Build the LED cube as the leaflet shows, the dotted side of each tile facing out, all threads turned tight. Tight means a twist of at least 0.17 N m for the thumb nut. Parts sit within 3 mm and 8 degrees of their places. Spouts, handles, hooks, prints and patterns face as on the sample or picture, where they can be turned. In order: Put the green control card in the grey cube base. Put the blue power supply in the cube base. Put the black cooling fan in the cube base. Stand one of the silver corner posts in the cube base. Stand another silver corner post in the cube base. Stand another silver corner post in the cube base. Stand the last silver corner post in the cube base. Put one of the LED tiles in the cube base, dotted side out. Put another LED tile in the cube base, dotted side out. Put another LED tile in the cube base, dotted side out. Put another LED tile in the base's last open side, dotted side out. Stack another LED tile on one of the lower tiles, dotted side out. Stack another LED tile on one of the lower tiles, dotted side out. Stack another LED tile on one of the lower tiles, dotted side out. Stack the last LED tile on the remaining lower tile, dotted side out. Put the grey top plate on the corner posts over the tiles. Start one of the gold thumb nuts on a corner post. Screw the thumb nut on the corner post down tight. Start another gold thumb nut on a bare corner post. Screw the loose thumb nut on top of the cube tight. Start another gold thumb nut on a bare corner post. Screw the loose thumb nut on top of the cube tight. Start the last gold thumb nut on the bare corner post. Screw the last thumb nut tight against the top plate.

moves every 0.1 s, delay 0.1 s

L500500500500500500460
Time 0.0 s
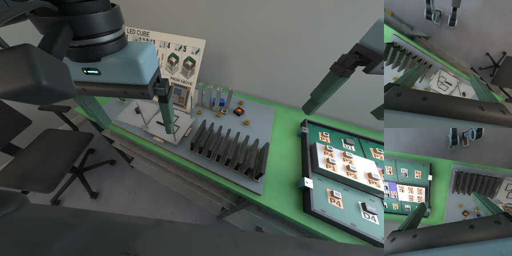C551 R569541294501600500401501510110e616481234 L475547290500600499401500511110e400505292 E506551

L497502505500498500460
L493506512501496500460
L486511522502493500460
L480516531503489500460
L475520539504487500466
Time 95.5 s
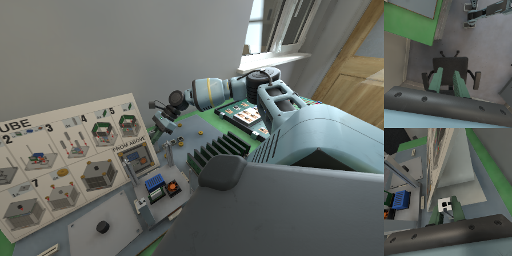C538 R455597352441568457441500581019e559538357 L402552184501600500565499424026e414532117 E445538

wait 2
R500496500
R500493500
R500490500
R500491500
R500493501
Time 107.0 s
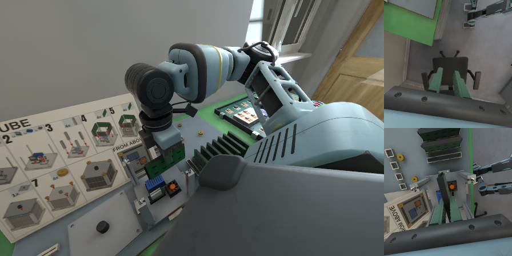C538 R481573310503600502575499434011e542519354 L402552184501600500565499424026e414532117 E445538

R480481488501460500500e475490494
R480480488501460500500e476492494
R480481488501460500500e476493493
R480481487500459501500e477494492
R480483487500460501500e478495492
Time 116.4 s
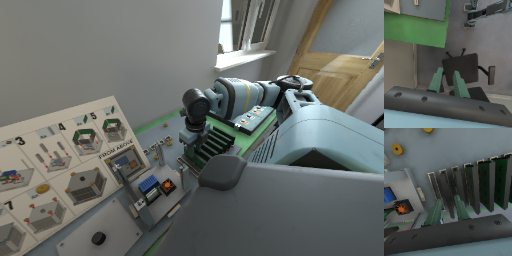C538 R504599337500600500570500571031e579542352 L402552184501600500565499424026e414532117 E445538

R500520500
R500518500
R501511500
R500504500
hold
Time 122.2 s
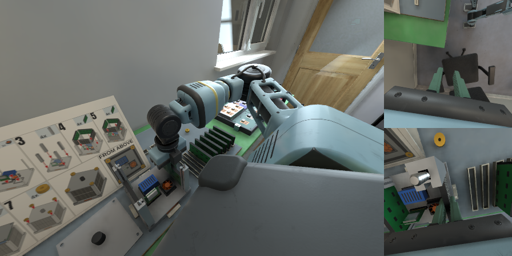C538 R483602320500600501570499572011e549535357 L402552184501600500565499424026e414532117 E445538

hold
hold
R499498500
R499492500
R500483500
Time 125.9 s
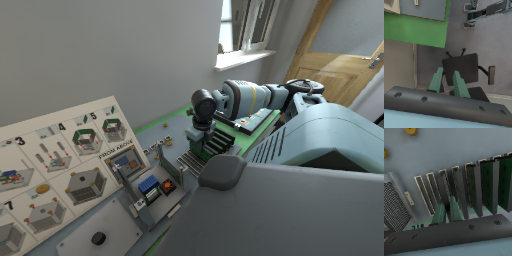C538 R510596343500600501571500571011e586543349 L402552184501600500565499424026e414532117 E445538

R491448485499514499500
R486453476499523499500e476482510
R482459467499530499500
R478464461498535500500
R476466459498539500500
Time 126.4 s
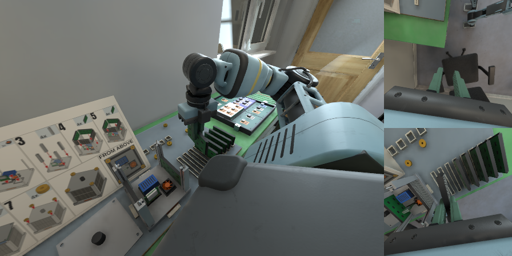C538 R503571331501600500592499539011e573531353 L402552184501600500565499424026e414532117 E445538

R476468458498540500500
R476469457499540500500e460464498
R475469457499541501500e461464494
R476472458498540501500e463465490
R477485459498539501500
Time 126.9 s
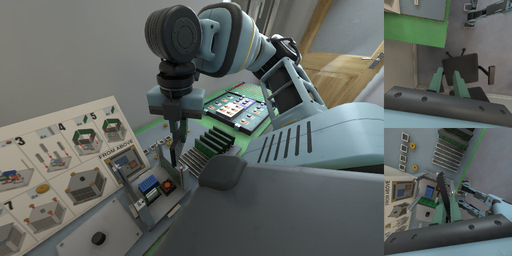C538 R490554309499600499594501467011e552512351 L402552184501600500565499424026e414532117 E445538

R479502463498536501500
R486525476499524500500
R493540490499511500500e486508503
R498539498e492515507
R500527501
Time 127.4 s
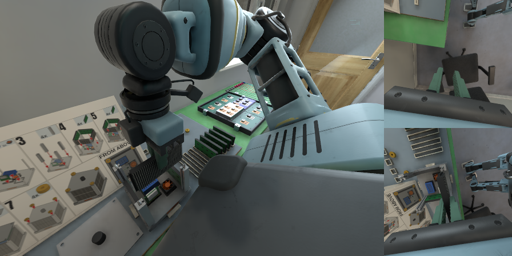C538 R483563296497600498571500430011e541508349 L402552184501600500565499424026e414532117 E445538

R501513501
hold
R500500500
hold
R500500500
R500503500
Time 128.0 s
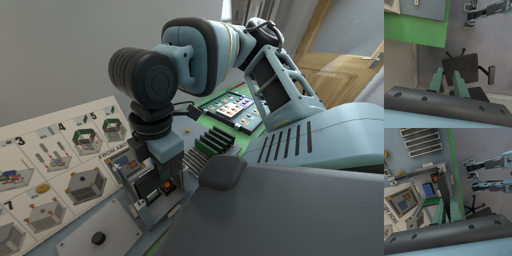C538 R483568296497600498571501430011e541509350 L402552184501600500565499424026e414532117 E445538

R500506500
R500507500
R500506500
R501505501
R502504502
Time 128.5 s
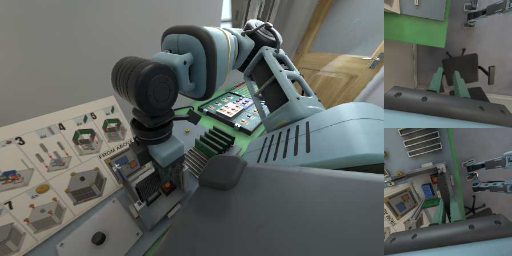C538 R483571296497600498572501430011e541510350 L402552184501600500565499424026e414532117 E445538

R501505501
R500506500501500499500
R500506499503500498500
R499506499503500498500
hold
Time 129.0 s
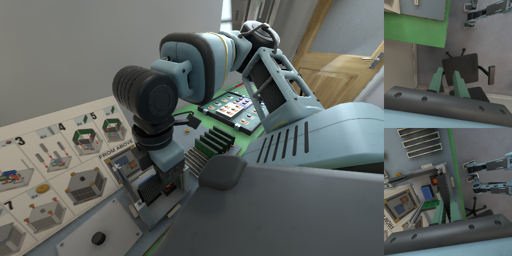C538 R483574296499600500571501430011e538510350 L402552184501600500565499424026e414532117 E445538

hold
hold
R500506499501500499500
R499514499
R499525500e490512503
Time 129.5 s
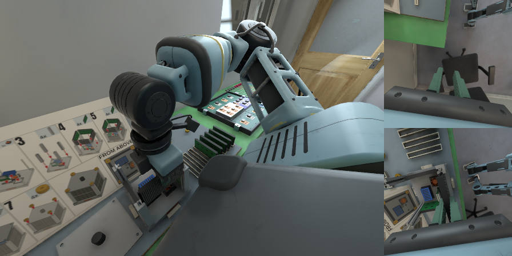C538 R483577296500600501572501430011e536510350 L402552184501600500565499424026e414532117 E445538

R500532500e490517505
R500538500e488517504
R500540500e488518504
R500535499e488517503
R500528500e491514502
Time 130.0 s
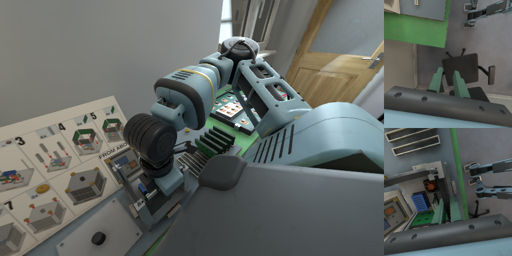C538 R483596296500600501572501430011e530520352 L402552184501600500565499424026e414532117 E445538

R500520500e493511501
R500513500
hold
hold
R501502500500500499517
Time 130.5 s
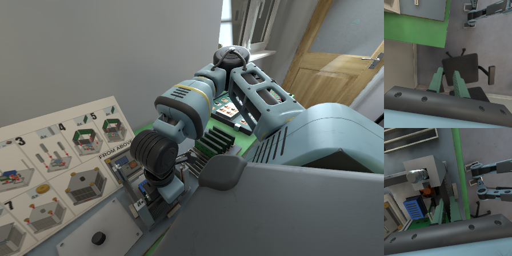C538 R483602296500600501572501430011e528523353 L402552184501600500565499424026e414532117 E445538

hold
hold
hold
R499498500
R499492500
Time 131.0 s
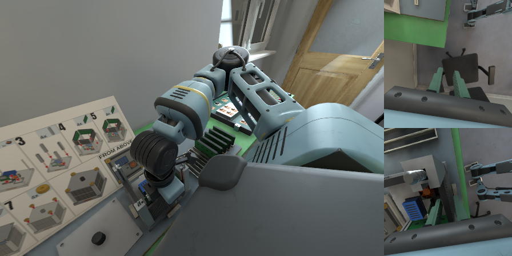C538 R483602296501600501572500430028e528523352 L402552184501600500565499424026e414532117 E445538

R500483500
R500470500
R500459500
R500452500e515479495
R500449501500501500500e516481495
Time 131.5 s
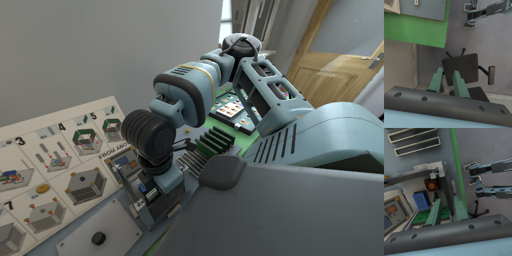C538 R483585296500600501572501430028e533514351 L402552184501600500565499424026e414532117 E445538

R504450507500506500500e522483496
R508455515500512500503e529487498
R516476527500522500500e538502504
R523498538500531500500e546517508
R526514543500535500500e549526508
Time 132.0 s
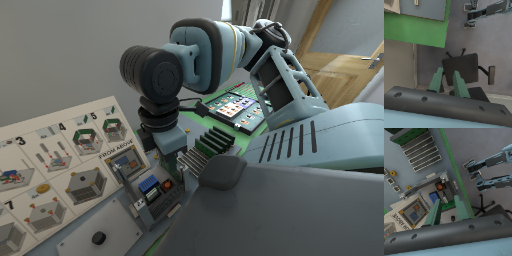C538 R489569307500600501547501412031e551513352 L402552184501600500565499424026e414532117 E445538

R526520543500535500500e548530505
R526522542500535499500e545533502
R526522541501535499500e544536500
R526522542501535500500
R526522542501535500500
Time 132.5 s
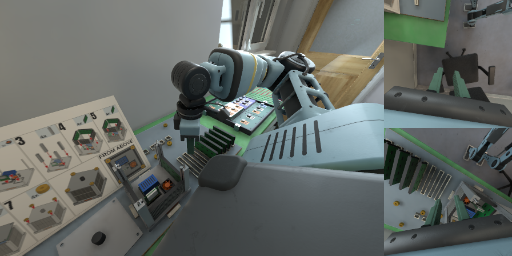C538 R503580329500600500484500401031e576531352 L402552184501600500565499424026e414532117 E445538

R526523541501535500500
R524525539501533500500
R521527534500528500500
R517527527500522500500
R510523517501514500500
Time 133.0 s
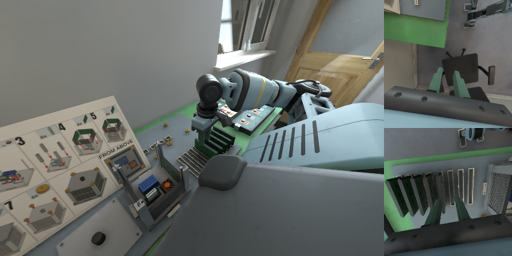C538 R515593347500600500434499425031e591546346 L402552184501600500565499424026e414532117 E445538

R504518508501506500500
R501510502501502499500
hold
R500500500500500500500
hold
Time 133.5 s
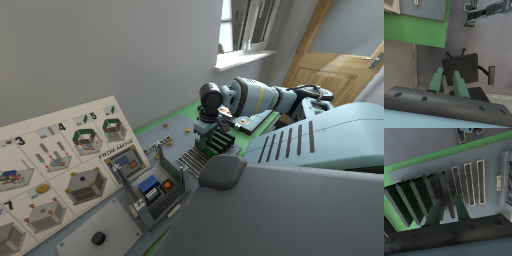C538 R516598349500600501430501429031e592547345 L402552184501600500565499424026e414532117 E445538

R500501500
R499508500
R499516500
R500520500
R500519500
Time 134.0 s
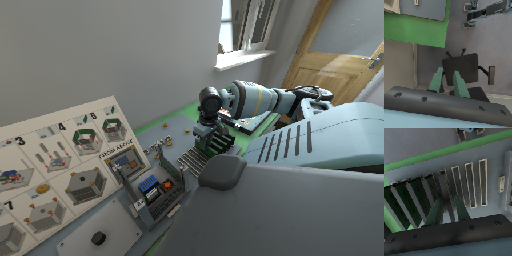C538 R515604349500600500430500429031e592548345 L402552184501600500565499424026e414532117 E445538

R500512500
hold
hold
R500500501500499500469
hold
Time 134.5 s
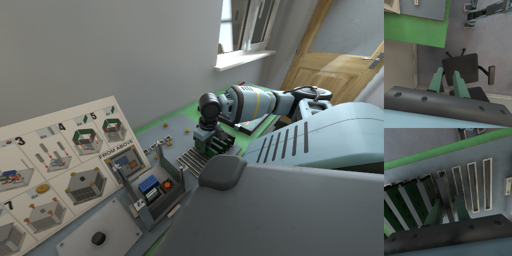C538 R515607349500600500430500428023e592548345 L402552184501600500565499424026e414532117 E445538

hold
hold
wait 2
R500491500
R500480500
R500466500
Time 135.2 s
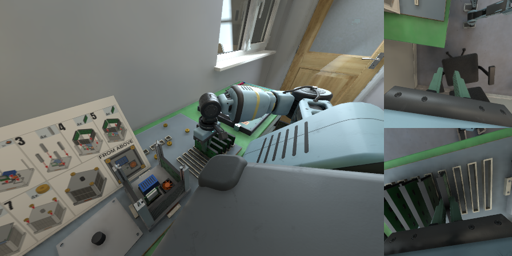C538 R515604349500600500430500428011e592548345 L402552184501600500565499424026e414532117 E445538

R499454500
R496447498500498500500
R491446495500494499500
R480452490499484499500
R469460484499475499500e467462513
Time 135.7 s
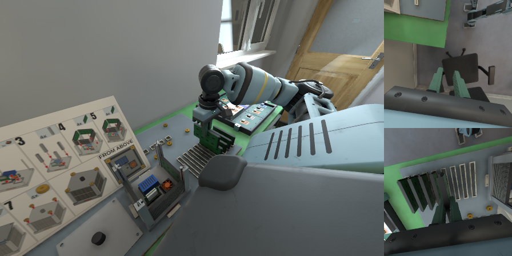C538 R513579348500600501435501424011e586538348 L402552184501600500565499424026e414532117 E445538

R459470479499469499500e458462513
R453479476499464499500
R451484475499462499500
R451485474500462499500
R451485474500462499500
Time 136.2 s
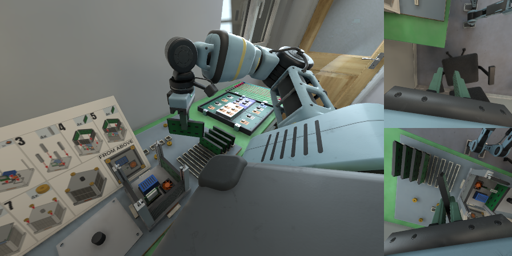C538 R490565337503600500492501400011e560518353 L402552184501600500565499424026e414532117 E445538

R451484475500462499500e444478495
R451485475500462499500
R453489476500463499500
R459503480501468500500
R469518484501475500500
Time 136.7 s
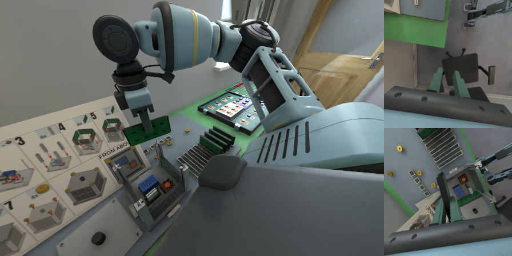C538 R465558324505600504558500418011e531509348 L402552184501600500565499424026e414532117 E445538

R483524492500486500500
R494521498
R500513500
R501504500500500501500
R500500500
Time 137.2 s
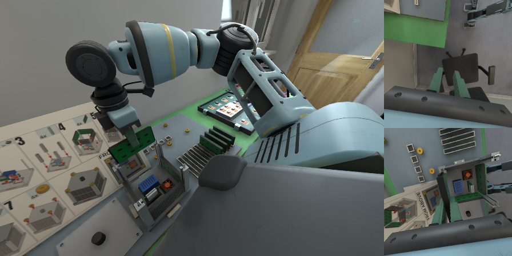C538 R458568321505600505571500430011e526511348 L402552184501600500565499424026e414532117 E445538

hold
hold
R500503500
R500506500e498506502
R500507500
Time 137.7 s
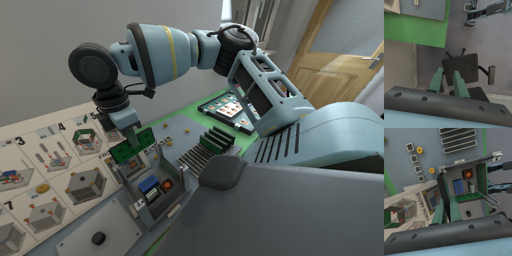C538 R458569321504600505571501430011e526512348 L402552184501600500565499424026e414532117 E445538

R500506500
R499505499
R498505499
R498505499
R500506500499500501500
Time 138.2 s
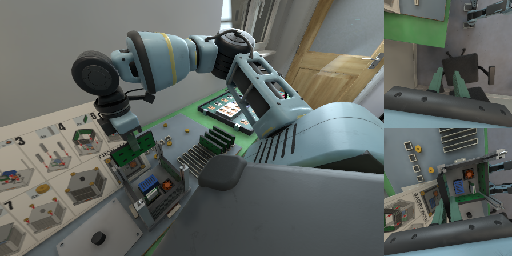C538 R458572321504600506571501430011e525514349 L402552184501600500565499424026e414532117 E445538

R501506500498500502500
R501506501497500503500
hold
hold
hold
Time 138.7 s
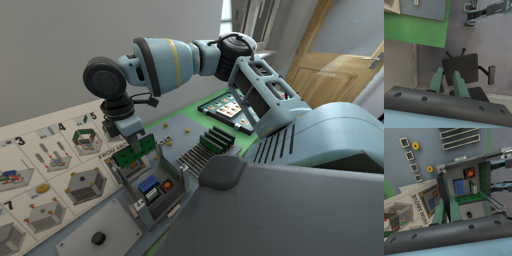C538 R458574321501600502571501430011e527516350 L402552184501600500565499424026e414532117 E445538

R500507500
R501515500499500501500
R501525501
R500532501
R500538500e496519505
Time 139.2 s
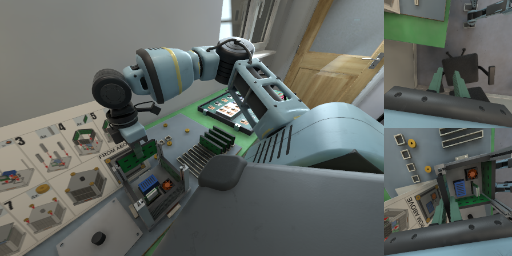C538 R458584321500600501571501430011e527519351 L402552184501600500565499424026e414532117 E445538

R500540500
R500536500
R500528500
R500520500
R500512500
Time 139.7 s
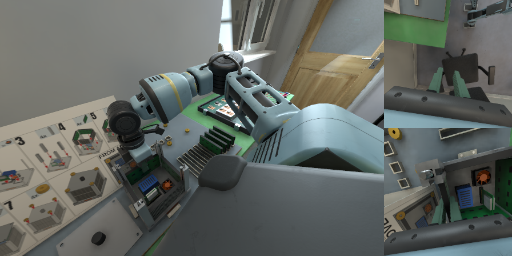C538 R458601321500600501571501430011e525527353 L402552184501600500565499424026e414532117 E445538

R500506500
hold
hold
hold
R500502500500500500517
hold
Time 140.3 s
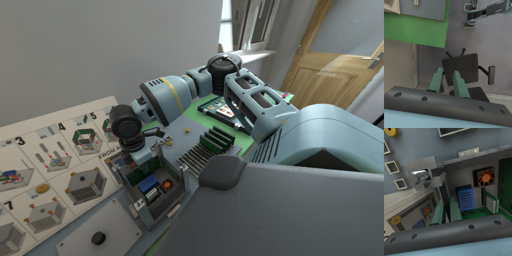C538 R458602321500600501571501430020e524527353 L402552184501600500565499424026e414532117 E445538

hold
hold
R500495500
R500487500
R500474500
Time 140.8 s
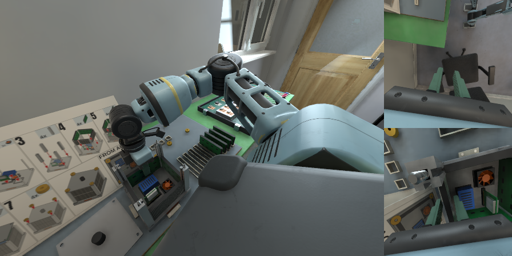C538 R458600321500600501571501430028e525526352 L402552184501600500565499424026e414532117 E445538

R500461500e507484498
R500451500e507482497
R500446501e507481496
R506448504500496500500
R516454509500489500500
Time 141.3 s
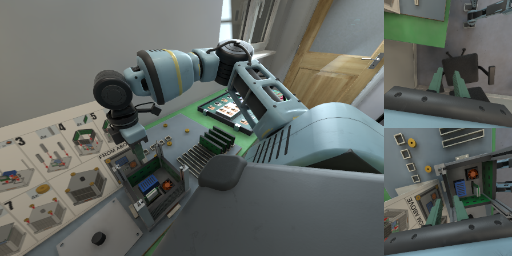C538 R459575322500600502573501431028e530517351 L402552184501600500565499424026e414532117 E445538

R528471516500480500503
R539497522500473500500
R544516525500469500500
R545524525500468500500e549529509
R544525525500469499500e548529505
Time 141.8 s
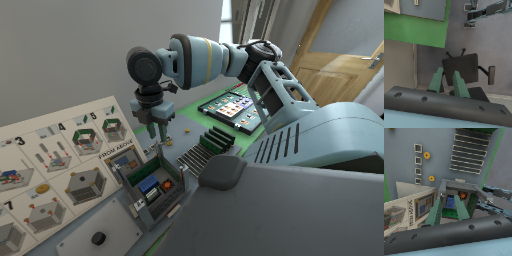C538 R479574332499600501596501473031e552523355 L402552184501600500565499424026e414532117 E445538

R544525525501469499500e549527500
R544525524501468500500e551529496
R544525524500468500500
R545525525500469499500
R545525525500469499500
